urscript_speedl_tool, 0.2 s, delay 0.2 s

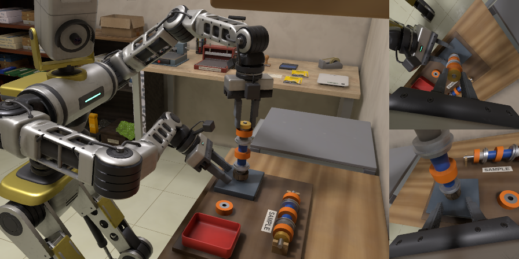R 99 508 838, 78 62 -8, -10 0 -99, 54. L 137 355 834, 0 100 0, 99 0 15, 29. Base. Camera 554, 1 41 91, 100 -2 0

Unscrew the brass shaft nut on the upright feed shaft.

speedl(in_tool([0.000, 0.000, 0.000, 0.00, 0.00, 0.00]), a=5) # right
rq_move(130) # right
speedl(in_tool([0.001, -0.001, 0.000, 0.00, 0.00, 0.78]), a=5) # left
rq_move(153) # left
set_base([0.000, 0.000, 0.00])
